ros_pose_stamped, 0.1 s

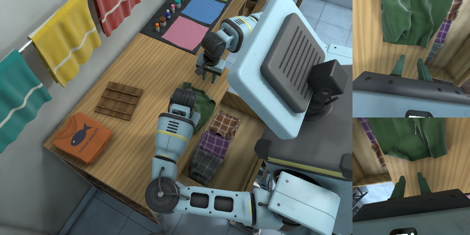R 493 -186 870, -1 0 -100, 100 5 -1, 32. L 475 81 873, 0 0 -100, -100 -4 0, 33. Base. Camera 262 494 1811, 24 -41 -88, -87 -48 -2
right_pose: {position: {x: 0.4930, y: -0.1862, z: 0.8699}, orientation: {x: -0.689, y: -0.725, z: 0.004, w: 0.004}}
right_gripper: {position: 0.0322}
left_pose: {position: {x: 0.4749, y: 0.0814, z: 0.8734}, orientation: {x: 0.722, y: -0.692, z: 0.001, w: 0.001}}
left_gripper: {position: 0.0330}
base: {forward: 0.0000, left: 0.0000, turn_left: 0.000}

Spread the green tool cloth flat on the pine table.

right_pose: {position: {x: 0.5266, y: -0.1717, z: 0.8753}, orientation: {x: -0.682, y: -0.732, z: 0.001, w: 0.001}}
right_gripper: {position: 0.0362}
left_pose: {position: {x: 0.5034, y: 0.0756, z: 0.8734}, orientation: {x: 0.734, y: -0.679, z: 0.003, w: -0.001}}
base: {forward: 0.0001, left: 0.0000, turn_left: 0.000}
